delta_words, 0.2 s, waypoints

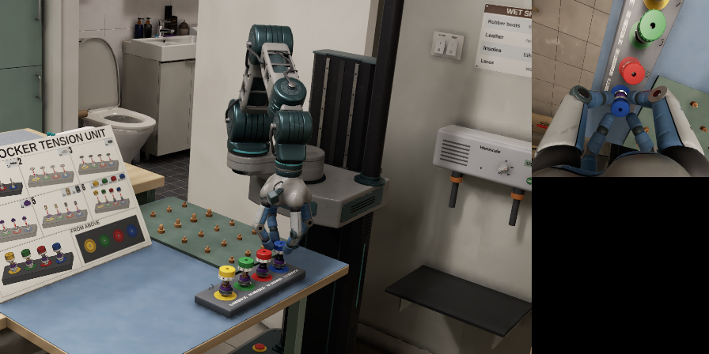R 89 635 1517, 0 100 0, -44 0 90, 36, tips 0 -28 157, 28 0 158, 0 28 157, -28 0 157. Base. Camera 722, 3 31 95, 100 -9 0

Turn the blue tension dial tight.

R right 0 ccw 13 open 1t500500500i500500500m500501500r499500500 B500500500
